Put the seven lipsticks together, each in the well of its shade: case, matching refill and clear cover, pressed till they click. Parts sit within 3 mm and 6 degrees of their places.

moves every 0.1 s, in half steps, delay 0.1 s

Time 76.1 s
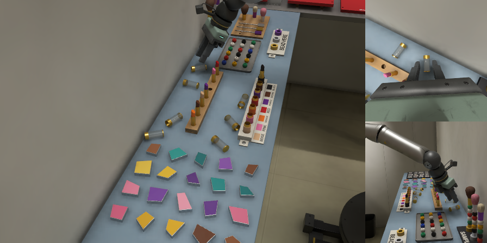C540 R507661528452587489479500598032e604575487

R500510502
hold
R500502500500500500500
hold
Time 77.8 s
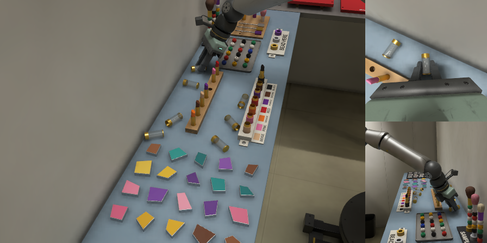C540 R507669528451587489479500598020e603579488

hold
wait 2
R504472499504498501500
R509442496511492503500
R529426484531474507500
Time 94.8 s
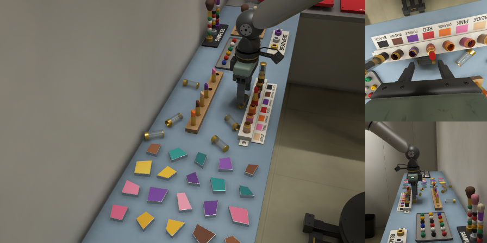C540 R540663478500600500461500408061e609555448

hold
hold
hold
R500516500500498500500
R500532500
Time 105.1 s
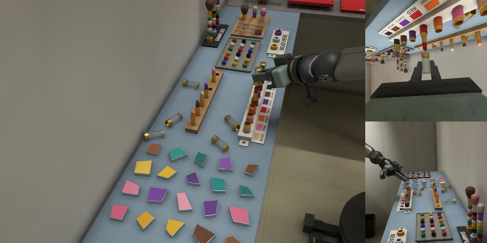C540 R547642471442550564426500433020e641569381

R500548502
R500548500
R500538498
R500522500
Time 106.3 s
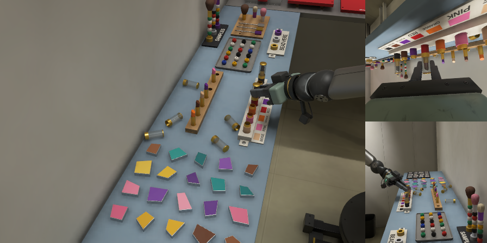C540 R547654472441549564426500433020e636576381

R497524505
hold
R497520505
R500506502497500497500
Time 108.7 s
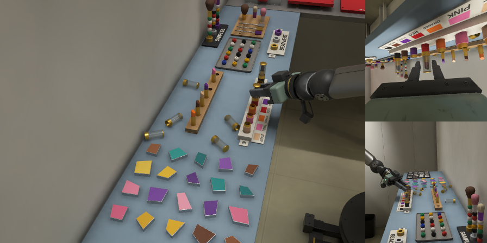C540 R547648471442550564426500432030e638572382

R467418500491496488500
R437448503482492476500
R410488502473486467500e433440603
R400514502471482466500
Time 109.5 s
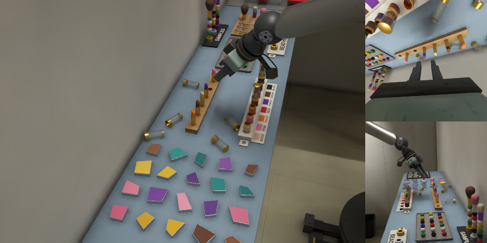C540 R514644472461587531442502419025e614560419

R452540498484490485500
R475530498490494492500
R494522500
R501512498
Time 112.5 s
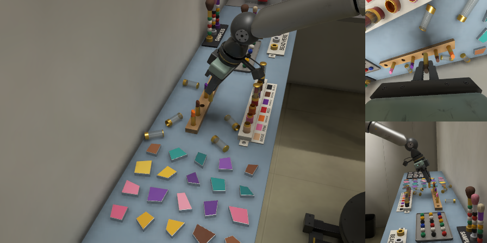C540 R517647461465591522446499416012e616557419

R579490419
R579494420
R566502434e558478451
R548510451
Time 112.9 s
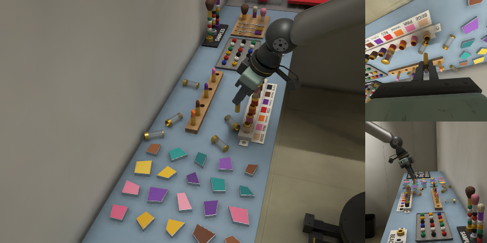C540 R534645444465591522446500416012e630549407

R524516473
R509514494
R500512500
hold
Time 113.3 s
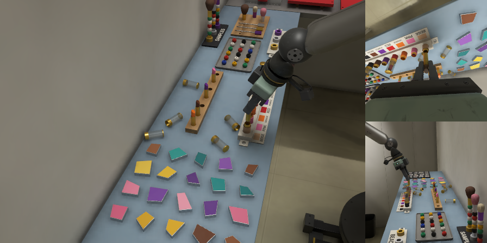C540 R537648441466591522446500416012e632549405

hold
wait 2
R500506500
R500512500
R500524500
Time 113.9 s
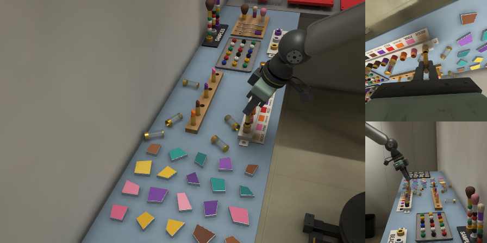C540 R537650441466591522446500416012e632550405

R500532500
R498528500
R500520500
R500512500
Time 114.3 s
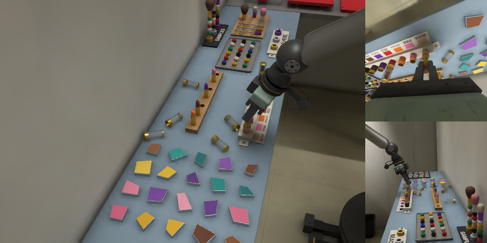C540 R537656441466591522446500416012e629552405

R500506500
hold
hold
R500500500500500500510
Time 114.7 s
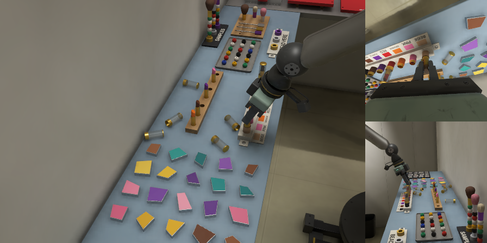C540 R537656441466591522446500416012e629552405

R500500500500500500506
R500500500497500495500
R502494500480500468500
R501484498463500443500
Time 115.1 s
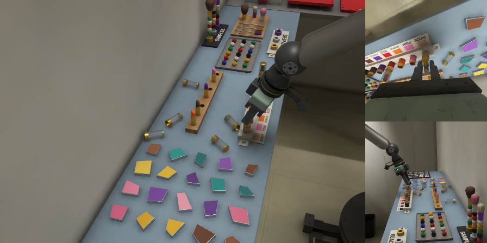C540 R538656441475596516446500416018e626552409

R500482502467500451500
R502490500483500473500
R503494497493500489500
R501498498497500497493
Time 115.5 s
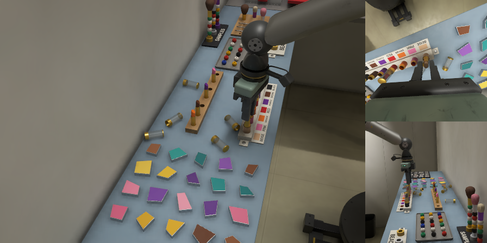C540 R538653441500600501446500416018e617555419

R500500500
hold
hold
hold
R500508502e497510495
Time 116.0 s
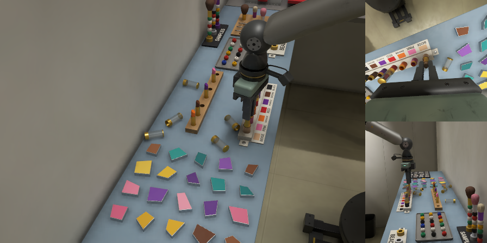C540 R538653441500600500446500416011e617555419

R500518502
R500522498
R500528498
R500532498
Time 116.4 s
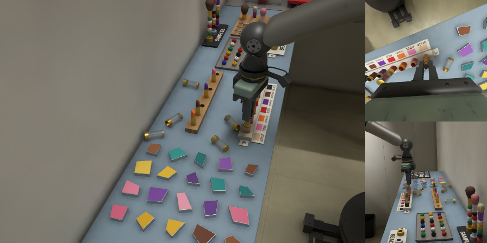C540 R538655441499600500445500416011e616557419

R501536498
R501538498
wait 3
R501516498
R501498498
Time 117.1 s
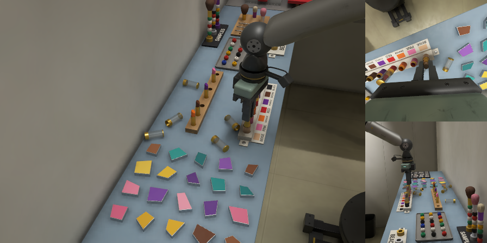C540 R538655441499600500445500416011e616557419

R500494498
R500492500500500500510
hold
hold
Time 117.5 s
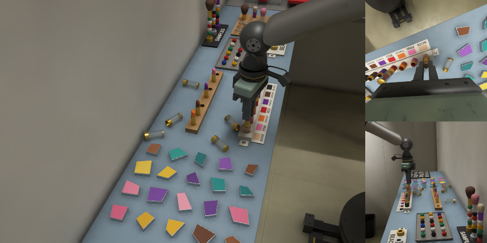C540 R538654441500600500446500416021e617556419

hold
hold
hold
R500472498500498500500
R498450499500490502500
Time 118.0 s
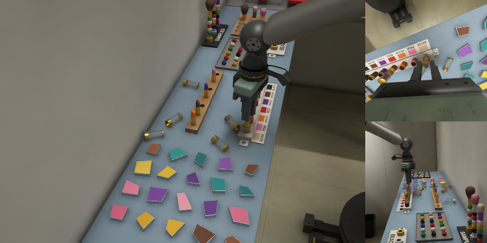C540 R538651441500600500446500416021e617555419

R490464494507458504500
R481494488514424505500e504498493
R476508487517410504500
R477512489521406503500
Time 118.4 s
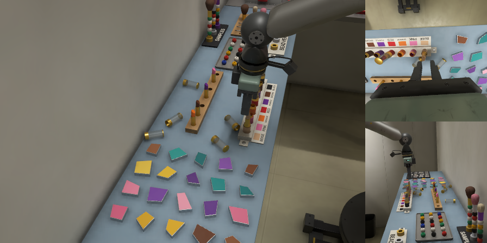C540 R534647439495600508492507401021e619553419

R478514487523406500500
R478514485524408496500
R476514487525410494500e494512491
R477516489527408491500e495512489
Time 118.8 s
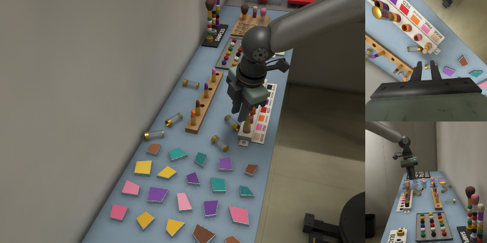C540 R529650436487597519558523422021e618555418

R478518487528410489500e496512493
R478516487530410488511e494514493
R476518487532412486500e494518491
R478518487534414481500e491520490
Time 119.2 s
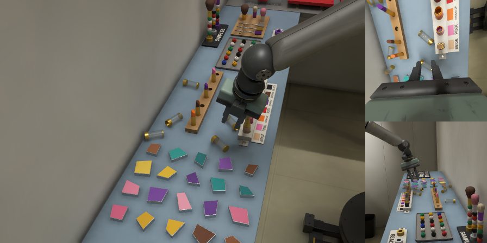C540 R524654433479593530595526484032e617558416

R479518489536414479500e489522490
R479520489536418479500e491522490
R481520490531432482500e491522490
R485520491525448484500
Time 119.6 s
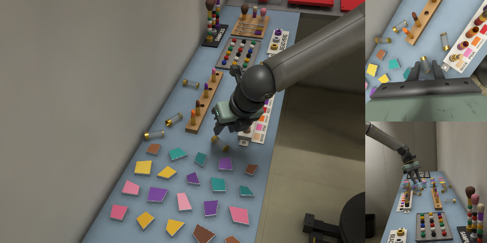C540 R519659430472587540586504551032e614563414

R493520496514472490500
R498518499
R500510500
R500504500500500500500
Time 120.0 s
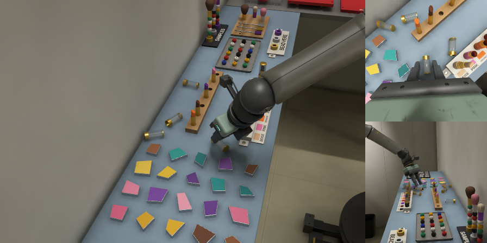C540 R518662430472587541582500557032e613566413

hold
hold
hold
R500516500
R500530498
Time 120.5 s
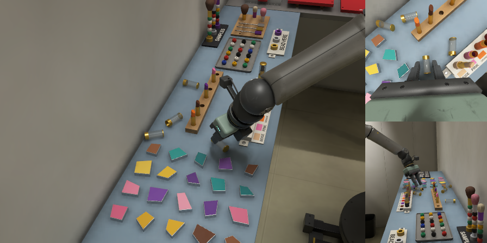C540 R518662430472587541582500557032e613566413

R500530498
R500520500
R500512500
R500506500
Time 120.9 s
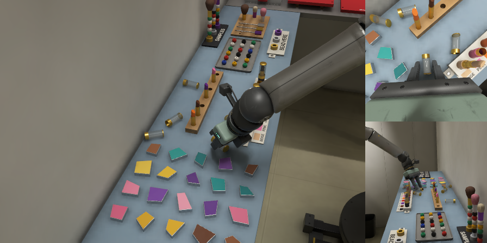C540 R518668430472587541582500557032e611569413

hold
R500502500500500500468
hold
hold
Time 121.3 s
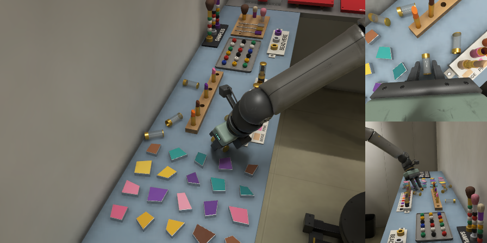C540 R518669430472587541582500557020e611570413

hold
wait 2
R505472503494510510500
R510444506487522522500
R516432508476540537500
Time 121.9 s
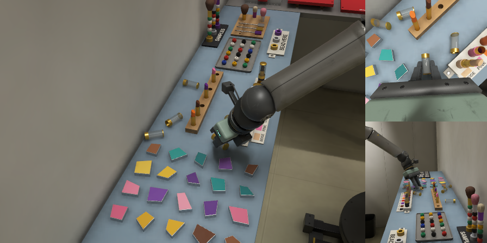C540 R520661431466586539587514547020e615564412

R519438512465556550500
R524446513456562556500
R524456515452560555500
R524464515447558552500
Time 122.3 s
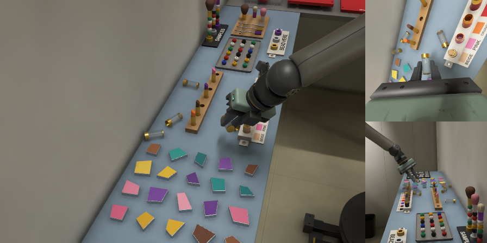C540 R524651433449580531585553500020e628551408

R524466515442558549500
R522470515438556548500
R522474515433554546500
R524476515430550542500e512448565
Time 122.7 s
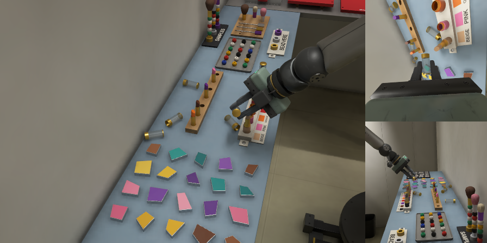C540 R530643437430569519543561434020e636543410

R522478515428546541500e502444592
R522480515425542537500e495452611
R522482513424538533500e494464607
R519486510433530529500
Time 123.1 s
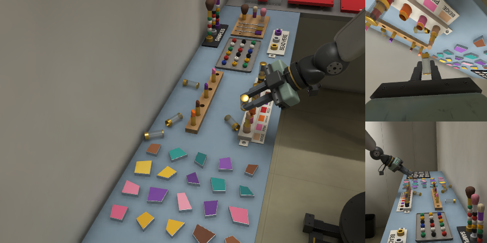C540 R535639440417555508503519402020e636533431

R514496507446520522500
R507506504470510512500
R502514501490504502500
R499512496
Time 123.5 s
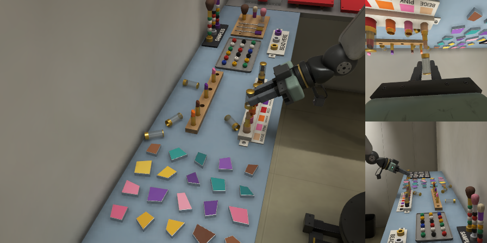C540 R537640441413550504495500400020e633532439

hold
R500502502
R500502500
hold
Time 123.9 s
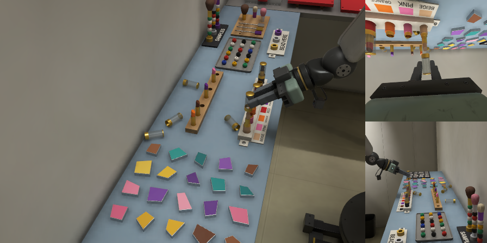C540 R537641441414550504495500400020e632533439

hold
hold
R500518500
R500538500
R500548500
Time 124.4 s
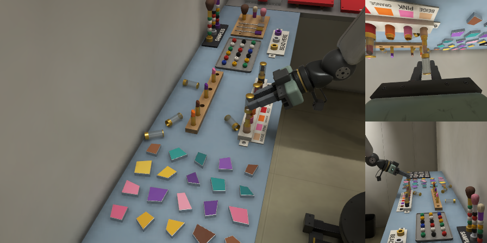C540 R537645441414550504495500400020e629535438

R500548502
R500536502
R500522500
R500512500
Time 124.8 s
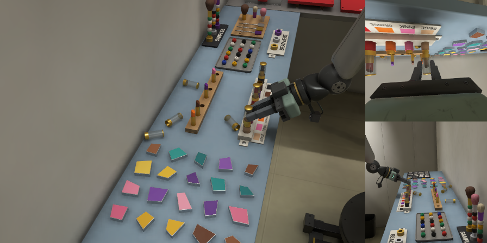C540 R537653441414550504495500400020e624540437

R500508500
hold
R500502500
hold
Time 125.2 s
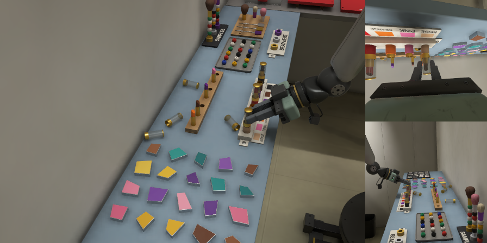C540 R537654441414550504495500400020e623541437

hold
R498510500
R494518500
R492522502500500500500
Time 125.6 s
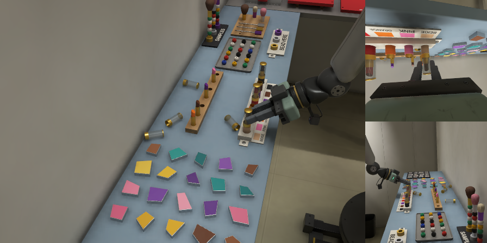C540 R537654441413549504495500400020e622542437

R492526502
hold
R494524501
R498508500
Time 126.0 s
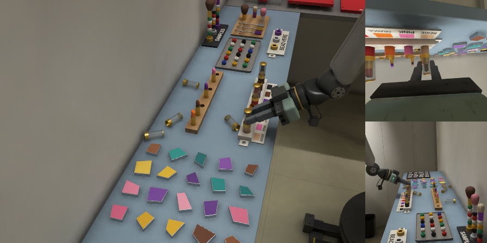C540 R537655441412548504495500400020e621543436

R502492501
R502488501
R502488501
hold
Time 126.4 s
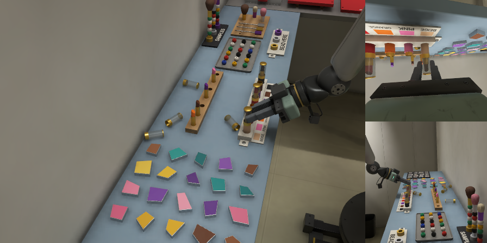C540 R537653441413549504495500400020e623541437

hold
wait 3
R502506501
R502512501
R502512501
